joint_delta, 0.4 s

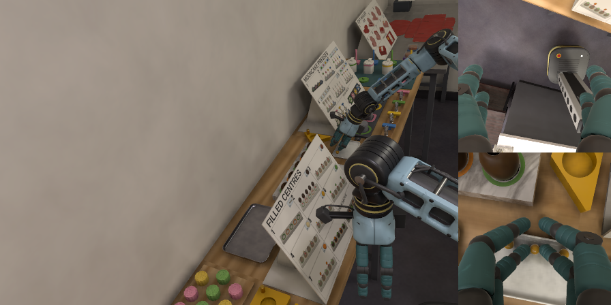R joints 66 84 -102 96 -119 29 -51, 479 -482 879, 50 -6 -87, -12 -99 -1, 8, tips 19 -12 131, 19 12 131, -19 13 131, -19 -13 132. L joints 152 75 -128 106 110 -108 119, 394 380 1225, 0 0 -100, 0 -100 0, 112, tips 19 66 131, 19 -66 131, -19 -66 131, -19 66 131. Torso joints 785. Base. Camera 427 865 1823, 30 -77 -56, -95 -23 -19

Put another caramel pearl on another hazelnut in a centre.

R513519512522515523483499t500500499i500500500m500498499r500503499 L500501500501500499500500 B500500500
